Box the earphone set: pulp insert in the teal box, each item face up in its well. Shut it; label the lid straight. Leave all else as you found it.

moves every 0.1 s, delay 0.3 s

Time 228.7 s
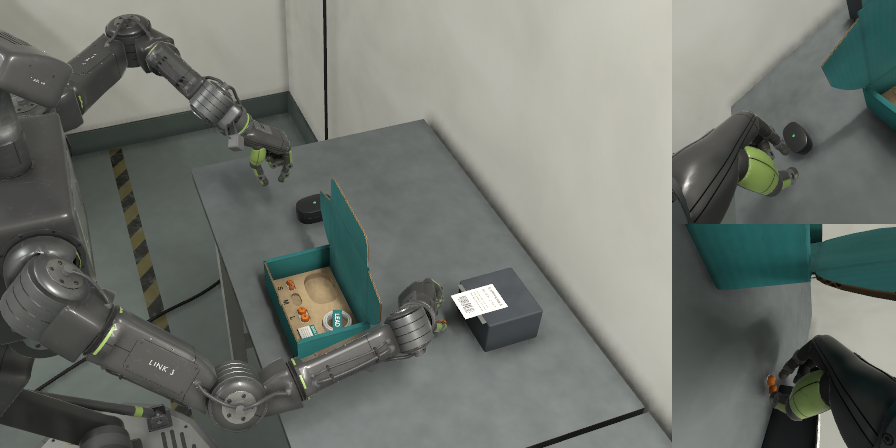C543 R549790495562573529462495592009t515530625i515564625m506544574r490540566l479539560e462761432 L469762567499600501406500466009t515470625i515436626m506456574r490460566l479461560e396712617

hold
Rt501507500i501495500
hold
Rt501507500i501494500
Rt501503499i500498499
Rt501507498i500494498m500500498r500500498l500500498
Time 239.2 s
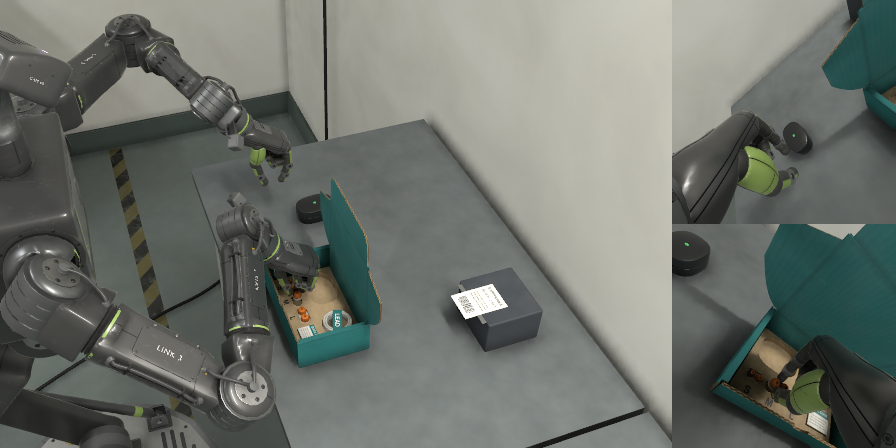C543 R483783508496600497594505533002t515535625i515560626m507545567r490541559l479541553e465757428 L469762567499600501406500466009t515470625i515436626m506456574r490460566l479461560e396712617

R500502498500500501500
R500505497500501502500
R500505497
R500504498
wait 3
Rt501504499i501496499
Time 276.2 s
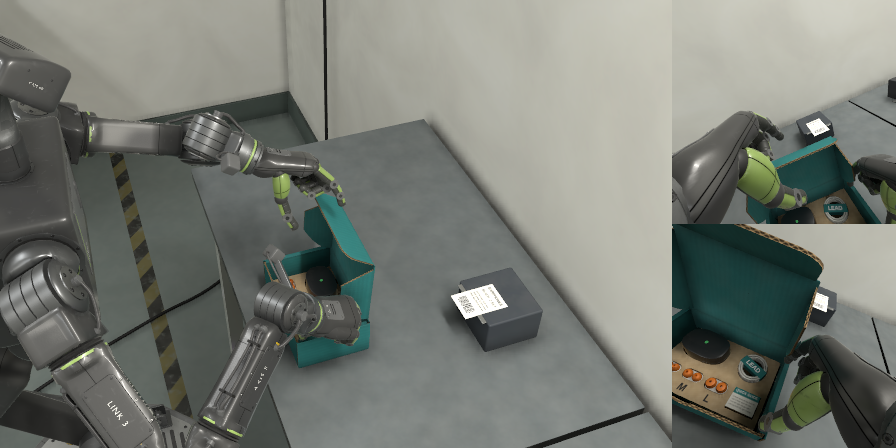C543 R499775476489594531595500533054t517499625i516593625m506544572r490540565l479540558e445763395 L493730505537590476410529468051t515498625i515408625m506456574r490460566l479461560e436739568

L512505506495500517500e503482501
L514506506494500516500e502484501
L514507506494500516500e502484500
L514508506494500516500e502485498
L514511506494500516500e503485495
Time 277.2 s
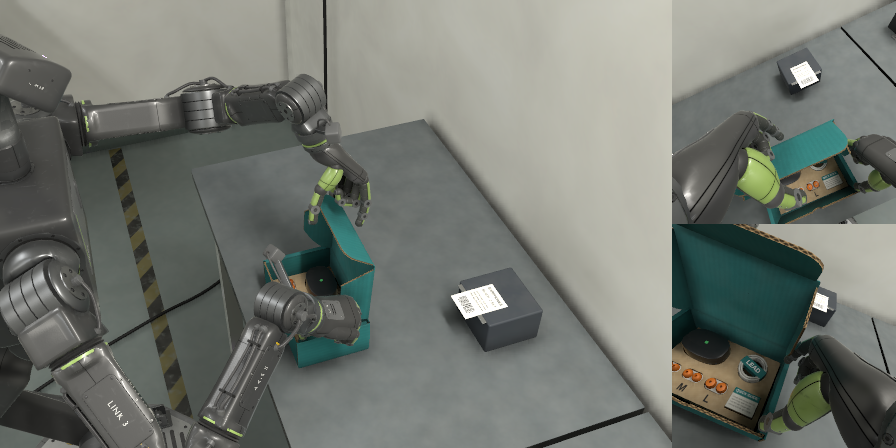C543 R500775476489594531595500533055t517499625i516592625m506544572r490540565l479540558e445763395 L503737508477589460413463468051t515498625i515408625m506456574r490460566l479461560e441719566

L475504493e496502513
L473503492501500499500i500501500e495499514
L473505491e495499513
L479505493500500499500e497502508
L489503497i499504501
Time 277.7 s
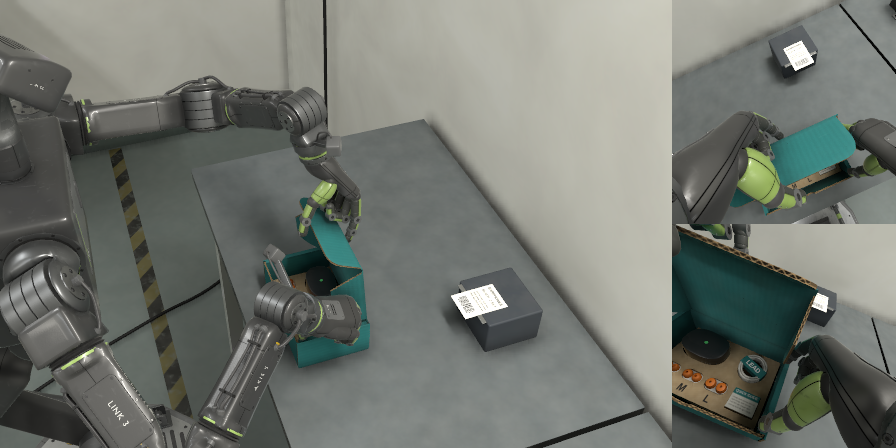C543 R500775476489594531595500533055t517498625i516592625m506544572r490540565l479540558e445762395 L496743506472586458415457469051t515498625i515407625m506456574r490460566l479461560e439721570

hold
Li500505501
Li500506501
L497501500500500498500t500491500i500501500
L494504498502500494500t500489500i500499500
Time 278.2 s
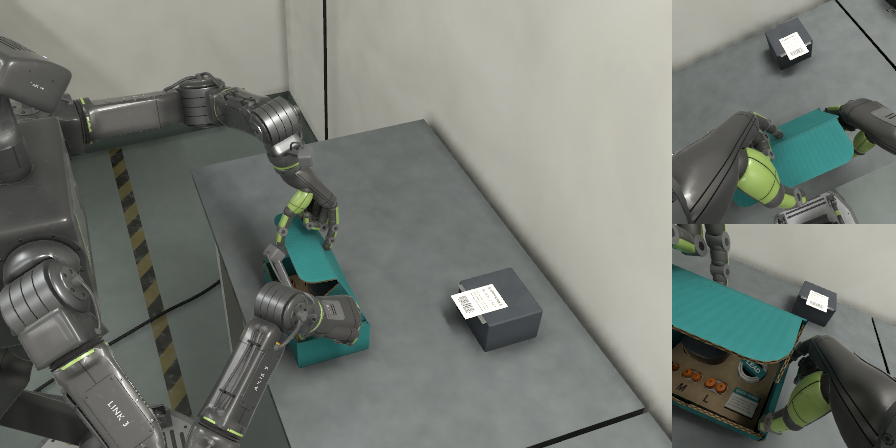C543 R500775476489594531595500533055t517498625i516592625m506544572r490540565l479540558e445763395 L488745503474587458414459469052t515498625i515406625m506456574r490460566l479461560e438721574

L491507498503500491500t500490500
L490509498503500490500t500491500
L490509498503500490500t500496500
L491510498502500490500t501497499i500509501m500500499r500500499l500500499
L492510498502500490500m500500498r500500498
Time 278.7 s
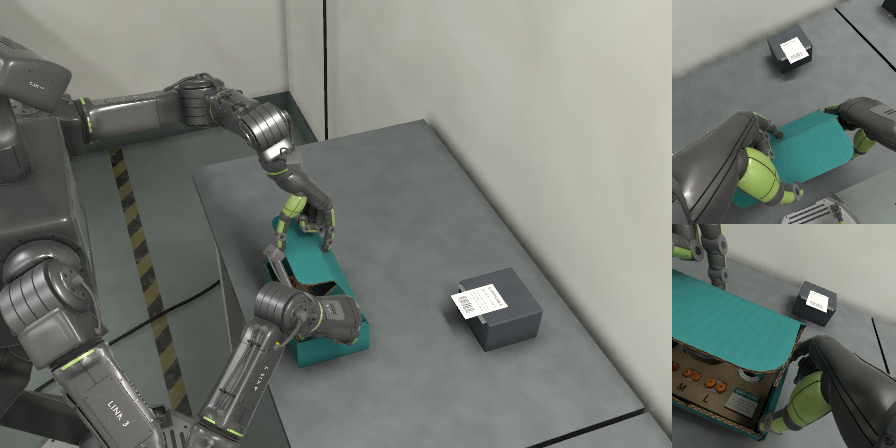C543 R500775476489594531595500533055t517498625i515592625m506544572r490540565l479540558e445763395 L486747502481590461411467468043t515488625i515405625m506456574r490460566l479461560e437722576

L493510498502500491500t500497500i500509501l500500498
L493510499501500492500t500496500m500500498
L493511499501500492500t500494500i500506500r500500499
L494511499501500490500i500505500
L496510500502500487500
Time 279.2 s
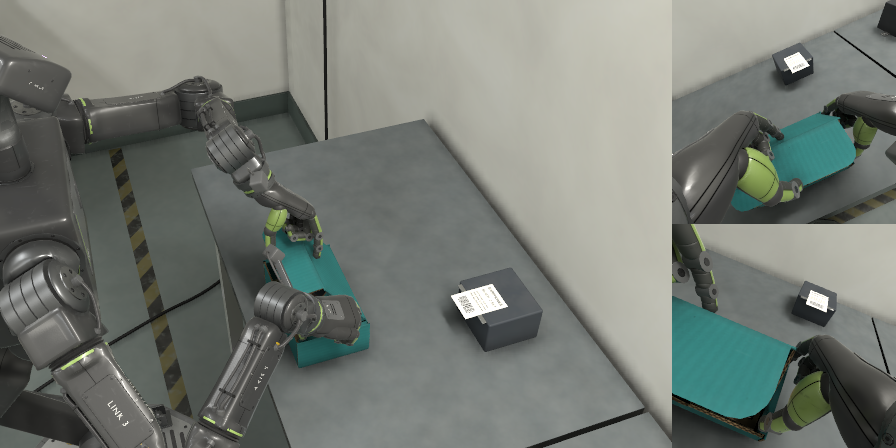C543 R499775476489594531595500533055t517499625i515593625m506544572r490540565l479540558e445763395 L482752501499594465407486466038t515485624i515409626m506456573r490460564l479461558e435726579

L497510500503500485500e496507506
L498509501503500484500e497505503
L498508501503500483500t501493499i500505500e497507503
L498508501503501483500t501490498i500508500m500500499r500499499l500499499
L498508501503501483500t501489498i501510500
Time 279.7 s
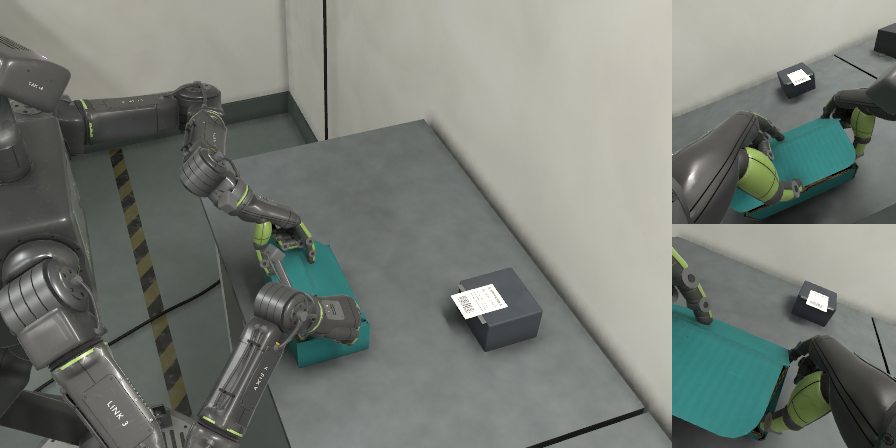C543 R499775476489594531595500533054t517499625i515593625m506544572r490540565l479540558e445763395 L480756500520593468406509467037t515485625i515411626m506456571r490460564l479461558e433730581

L498508500503501482500t501488498i501512500
L499507500503501482500i501514500m500500499r500500499
L499507501503501483500t501487498i501515499l501500499e498509500
L499507500503501483500t501486498i501516499m500500499r500500499e499507499
L499507500504501483500t501484497i501517499
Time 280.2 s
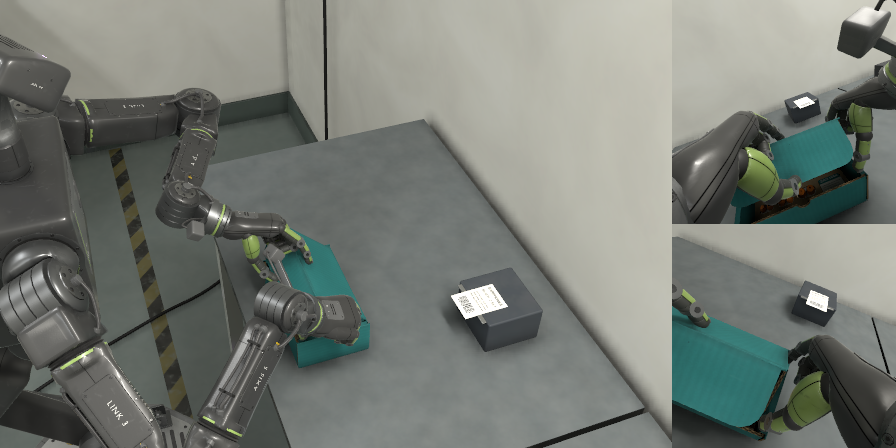C543 R499775476489594531595500533054t517499625i515593625m506544572r490540565l479540558e445762395 L480760500549583473414541469032t515481624i515413625m506456571r490459563l478460557e431735582

L499507500505501482500t502483496i501518498m500500499
L499507501505501482500t502482496i501520498r500500499l500500499
L499505500504501486500t502482496i501521498m500500499
L499502500501501493500t502481495i502522497
Lt503480495i503523497m500500499r500499499
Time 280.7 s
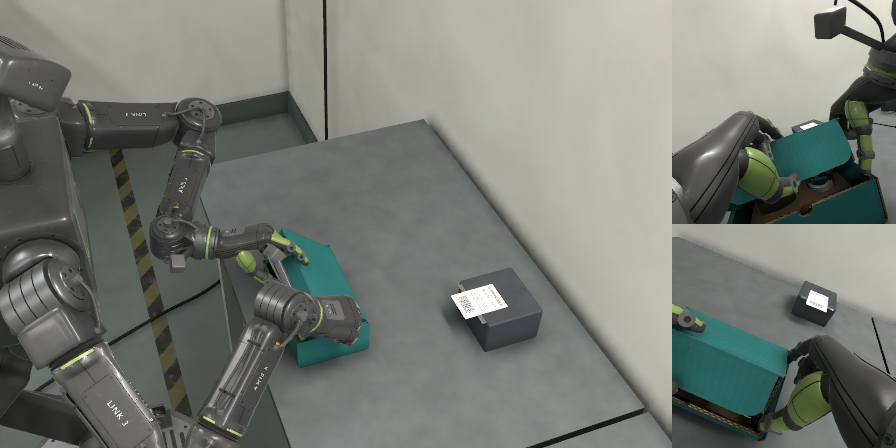C543 R500775476489594531595500533055t517499625i515593625m506544572r490540565l479540558e445762395 L480763500573565478432569475028t515478624i515415625m506456569r490459562l479460556e431740580

Lt504479495i503524497
Lt504478494m500500499l500500499
L498500500501500498500t503477493i502526496e502498498
L497503500502501494500t504476493i503527496m500500499e500503497
L497505499502501491500t504475492i503528495r500500499e495514499
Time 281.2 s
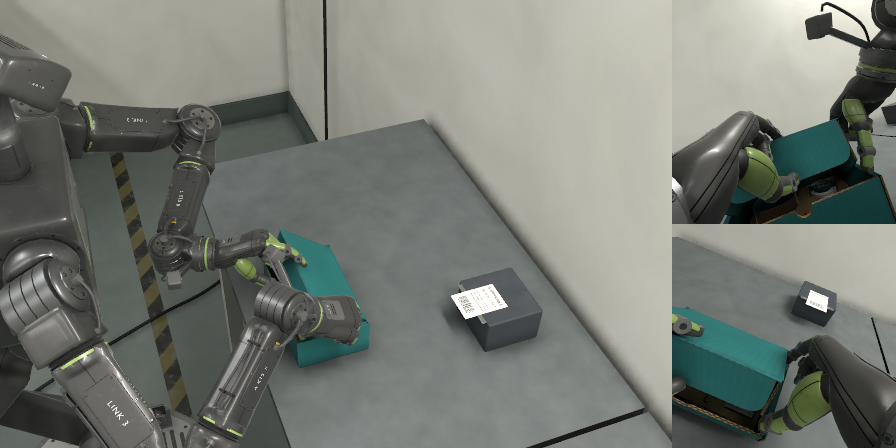C543 R500775476489594531595500533055t516498625i515592625m506544572r490540565l479540558e445762395 L480764500580556479441577478026t514477624i515417625m506456568r490459560l479460555e430742580

L496506499503500491500t504474492i503529495e493518498
L496506499503500492500t504472491i503529494m500500499l500499499e494515497
L496506499502501492500i503530494e495512498
L495508499502501493500t504470490i503531494r500499499e494513498
L495508499t504469489i503532493m500500499e493514499
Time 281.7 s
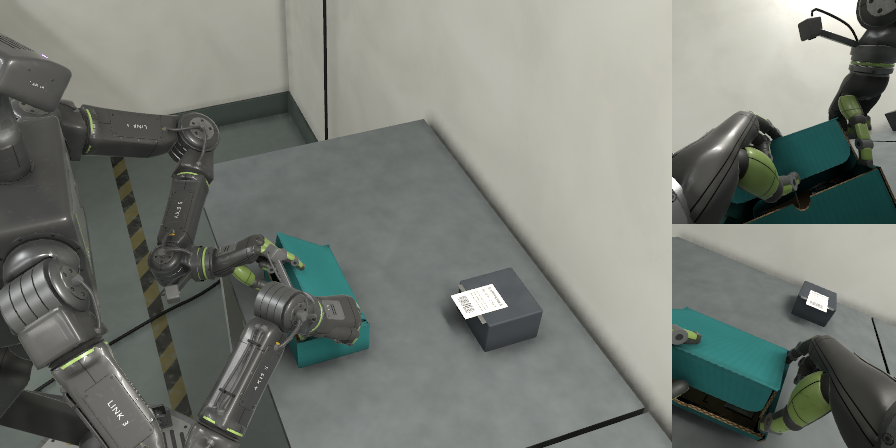C543 R500775476489594531595500533055t516498625i516592625m506544572r490540565l479540558e445762395 L480766500586547482450585482025t515477624i515417625m506456567r490459559l478460554e429747578

L495507499500501498500t504468488i503533492l501500499e494511499
L495506499t505467488i504534492m500499498r500499499e496508499
L496505499500500500500i504535492l500499499
Lt505469489i504533493r499499498l500499499
Rt499505500i500499500 Lt505471490i503531494m500500499
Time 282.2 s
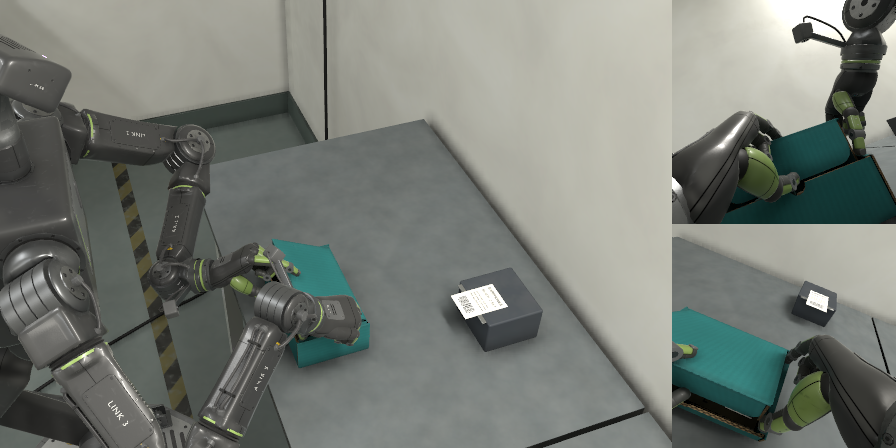C543 R500775476489594531594500533055t516498625i516593625m506544572r490540565l479540558e445763395 L478770499590539482458589484025t514477624i514417625m506456565r490458558l479459553e426753577

Lt505472490i503529494l500500499
L498500500t505473491i503528495
R499504500t498500500i499503500 L497500500499500504500t504479494i502522497m500500499
R499498497499499502500 L497499500496500510500t504484496i502518498
R500493495t499502500i499501500 L497499500495500515500t503486497i501516499
R501488494t500499500i500501500 L497499500495500517500t503487497i500515499e500495504
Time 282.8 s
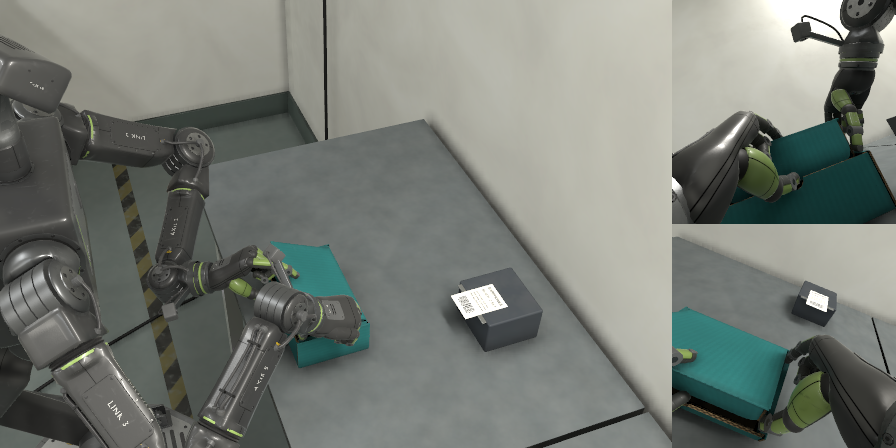C543 R499775476489594531594500533055t516499624i516593625m506544572r490540565l479540558e445763395 L478771499590540483458589484026t515477624i515417625m506455563r490457556l478458551e425755577

R501488495t500498500i500501500m500500502r500500501l500500501 L497500500494499517500t504481495i501520498
L497502500494499517500t505474492i502528496
Ri500501500 L498502500496500512500t502476491i503531493
Lt497521504i499496501m500501512r501503511l501503509
Lt496529505i498488502
